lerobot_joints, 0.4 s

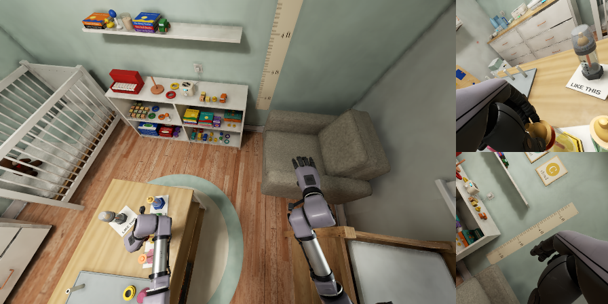R joints -25 12 128 -25 -43 16, 408 -369 1163, 42 -38 -82, 89 2 45, 96, tips 15 -12 123, 26 105 124, 5 106 125, -16 106 122, -40 102 103. L joints -9 3 91 -31 -97 111, 302 397 954, 0 0 -100, 36 -93 0, 19, tips 15 -28 125, 22 -63 125, 5 -60 125, -12 -43 56, -28 -40 51. Torso joints 784. Base. Camera 224 -13 1800, 48 -9 -87, -19 -98 0
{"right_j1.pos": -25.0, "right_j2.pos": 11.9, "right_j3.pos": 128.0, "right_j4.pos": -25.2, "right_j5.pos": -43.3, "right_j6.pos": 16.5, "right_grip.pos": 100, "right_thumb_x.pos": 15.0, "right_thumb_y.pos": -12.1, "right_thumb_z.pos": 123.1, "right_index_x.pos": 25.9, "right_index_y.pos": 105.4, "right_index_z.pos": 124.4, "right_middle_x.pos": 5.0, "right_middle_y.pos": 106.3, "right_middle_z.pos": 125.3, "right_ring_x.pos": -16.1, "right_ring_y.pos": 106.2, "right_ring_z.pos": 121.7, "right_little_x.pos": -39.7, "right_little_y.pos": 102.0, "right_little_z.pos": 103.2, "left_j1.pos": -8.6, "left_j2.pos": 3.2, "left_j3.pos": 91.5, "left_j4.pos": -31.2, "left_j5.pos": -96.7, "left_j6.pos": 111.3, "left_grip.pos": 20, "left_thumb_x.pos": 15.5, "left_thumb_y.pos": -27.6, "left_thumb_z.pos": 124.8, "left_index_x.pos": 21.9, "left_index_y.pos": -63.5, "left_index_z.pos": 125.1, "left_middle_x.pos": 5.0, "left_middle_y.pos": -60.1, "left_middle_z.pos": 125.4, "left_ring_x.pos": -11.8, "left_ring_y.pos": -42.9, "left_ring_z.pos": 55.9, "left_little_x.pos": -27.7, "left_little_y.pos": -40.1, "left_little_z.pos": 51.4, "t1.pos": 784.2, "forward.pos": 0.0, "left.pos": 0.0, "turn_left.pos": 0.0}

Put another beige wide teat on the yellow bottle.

{"right_j1.pos": -25.0, "right_j2.pos": 11.9, "right_j3.pos": 128.0, "right_j4.pos": -25.2, "right_j5.pos": -43.3, "right_j6.pos": 16.5, "right_grip.pos": 100, "right_thumb_x.pos": 15.0, "right_thumb_y.pos": -12.0, "right_thumb_z.pos": 123.1, "right_index_x.pos": 25.9, "right_index_y.pos": 105.4, "right_index_z.pos": 124.4, "right_middle_x.pos": 5.0, "right_middle_y.pos": 106.3, "right_middle_z.pos": 125.3, "right_ring_x.pos": -16.1, "right_ring_y.pos": 106.2, "right_ring_z.pos": 121.8, "right_little_x.pos": -39.7, "right_little_y.pos": 102.0, "right_little_z.pos": 103.2, "left_j1.pos": -8.7, "left_j2.pos": 3.2, "left_j3.pos": 91.1, "left_j4.pos": -31.1, "left_j5.pos": -96.4, "left_j6.pos": 111.5, "left_grip.pos": 4, "left_thumb_x.pos": 15.9, "left_thumb_y.pos": -37.3, "left_thumb_z.pos": 122.5, "left_index_x.pos": 21.9, "left_index_y.pos": -59.6, "left_index_z.pos": 124.1, "left_middle_x.pos": 5.0, "left_middle_y.pos": -53.7, "left_middle_z.pos": 122.8, "left_ring_x.pos": -11.6, "left_ring_y.pos": -42.4, "left_ring_z.pos": 56.3, "left_little_x.pos": -27.5, "left_little_y.pos": -39.9, "left_little_z.pos": 50.8, "t1.pos": 784.2, "forward.pos": 0.0, "left.pos": 0.1, "turn_left.pos": 0.0}
